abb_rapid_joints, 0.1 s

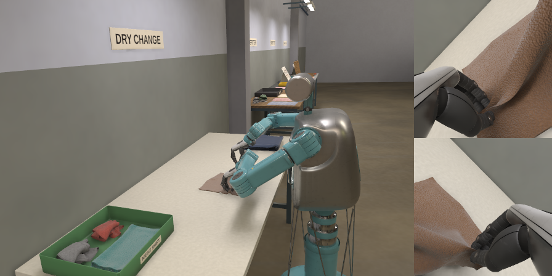R joints 87 46 -87 130 40 -86 85, 480 -152 906, 4 0 -100, 100 -1 4, 0, tips 15 36 125, 22 51 126, 6 51 126. L joints 66 21 -82 113 20 -94 83, 470 26 816, 2 0 -100, -100 1 -2, 6, tips 16 -40 121, 21 -59 123, 5 -62 123. Torso joints 251. Base. Camera 9 1553 1539, 34 -90 -26, -94 -34 -5
T_ROB_R: MoveAbsJ [87.3,46.3,-87.2,129.6,40.0,-86.4,84.6], vmax, fine, tool0;
T_ROB_R: g_MoveTo 0.0;
T_ROB_R: Set_thumb [14.5,36.3,124.6];
T_ROB_R: Set_index [21.9,51.1,125.9];
T_ROB_R: Set_middle [6.2,51.2,125.6];
T_ROB_L: MoveAbsJ [65.6,20.6,-81.8,112.9,20.2,-94.0,82.9], vmax, fine, tool0;
T_ROB_L: g_MoveTo 6.1;
T_ROB_L: Set_thumb [16.0,-39.6,121.3];
T_ROB_L: Set_index [20.9,-59.2,123.1];
T_ROB_L: Set_middle [4.6,-62.2,123.3];
Set_torso [250.6];
Set_base [0.0,0.0,0.0];

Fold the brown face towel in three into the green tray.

T_ROB_R: Set_thumb [18.6,66.3,110.9];
T_ROB_R: Set_index [19.2,31.1,115.8];
T_ROB_R: Set_middle [5.0,41.7,120.4];
T_ROB_L: MoveAbsJ [65.4,20.7,-81.9,112.6,20.0,-93.6,83.0], vmax, fine, tool0;
T_ROB_L: g_MoveTo 0.0;
T_ROB_L: Set_thumb [17.6,-55.8,113.8];
T_ROB_L: Set_index [19.9,-47.2,119.1];
T_ROB_L: Set_middle [4.7,-55.6,121.8];
Set_base [0.0,-0.2,0.0];
